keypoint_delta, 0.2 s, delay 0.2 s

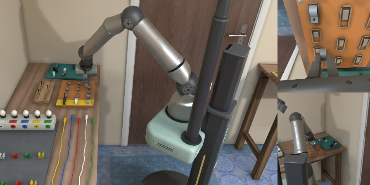R -229 804 1348, -6 95 31, -99 -1 -16, 13. Base. Camera 866, 4 53 85, 100 -8 0

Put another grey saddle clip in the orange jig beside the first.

R515510467500500496511500501 B500500500
